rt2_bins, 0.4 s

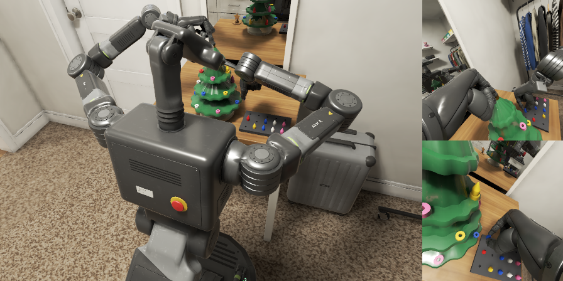R 507 -29 923, 0 17 -99, 100 -3 0, 1, tips 15 34 124, 16 55 126, 7 45 63, -10 41 57, -22 41 51. L 509 102 1118, 9 -58 -81, -68 56 -47, 0, tips 21 -44 80, 17 -51 125, 6 -44 74, -10 -40 66, -22 -39 60. Base. Camera -377 -325 1596, 63 33 -70, 40 -91 -7

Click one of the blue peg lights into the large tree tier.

0 128 130 127 129 127 128 255 128 128 128 128 128 128 128 128 128 128 129 127 128 128 128 128 128 128 128 128 128 255 128 128 128 128 128 128 128 128 128 128 128 128 128 128 128 128 128 128
